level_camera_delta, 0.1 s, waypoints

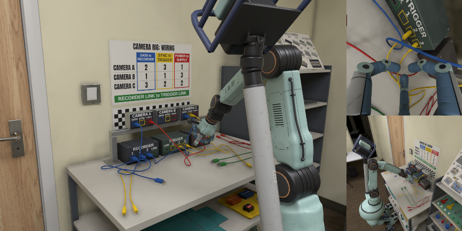R 120 374 1227, -34 80 49, 47 -31 83, 19, tips 0 -17 133, 15 9 133, -15 9 133. Base. Camera 1296, 0 20 98, 100 0 0

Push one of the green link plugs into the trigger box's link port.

R521492485495484490501t500500500i499500500m501500500 B500500500
